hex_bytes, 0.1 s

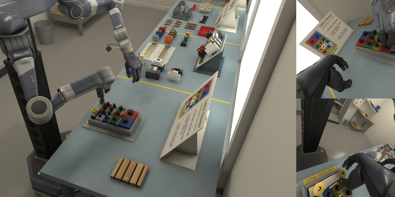R -198 859 1040, 0 100 0, -30 0 95, 32, tips 15 22 124, 24 70 125, 6 70 126, -10 40 65, -22 39 59. L -50 829 1185, -1 100 -1, -65 0 76, 36, tips 14 -22 124, 24 -72 126, 6 -72 126, -10 -40 66, -21 -39 59. Base. Camera 960, 3 63 77, 100 -5 0

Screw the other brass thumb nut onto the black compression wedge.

7FF7FB7FB7FB8017DFA477FF82A800800800800800800800800800800800800800800800800800800800A01800800800800800800800800800800800800800800800800800800
